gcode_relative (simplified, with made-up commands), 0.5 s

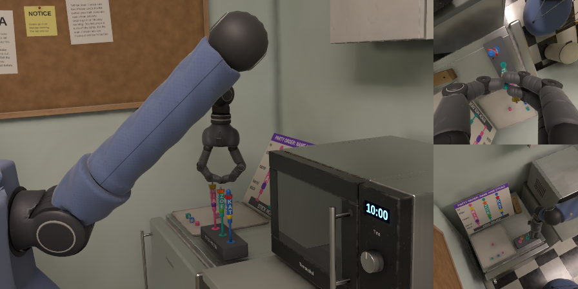R 444 -594 210, 0 6 -100, 12 99 6, 0, tips 0 -14 159, 15 3 156, -15 13 161. Base. Camera -1040 -617 597, 98 2 -18, 1 -100 -5

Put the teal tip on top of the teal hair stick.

G91 G1 X0.3 Y0.3 Z-4.0
